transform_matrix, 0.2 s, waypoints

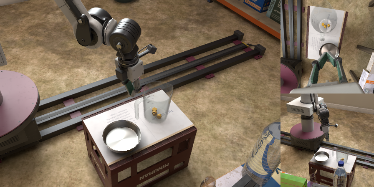R 497 -505 523, 13 4 -99, 30 -95 0, 0. Camera 149 -1129 1211, 37 61 -70, 87 -50 2
matrix: 0.945 0.301 0.127 0.497 0.298 -0.954 0.043 -0.505 0.134 -0.003 -0.991 0.523; gripper: 0.000

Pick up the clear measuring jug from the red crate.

matrix: 0.947 0.272 0.173 0.497 0.267 -0.962 0.048 -0.500 0.180 0.001 -0.984 0.517; gripper: 0.039
